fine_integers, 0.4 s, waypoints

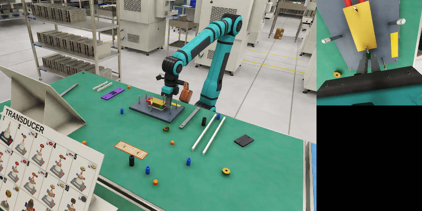R 393 -229 850, 0 -1 -100, -94 35 0, 11. Camera 1453 -149 1460, -86 -11 -50, -16 99 6
39268,-22885,84996,17886,-25786,77,1067

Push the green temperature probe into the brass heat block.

38869,-24166,84996,17763,-25878,70,0
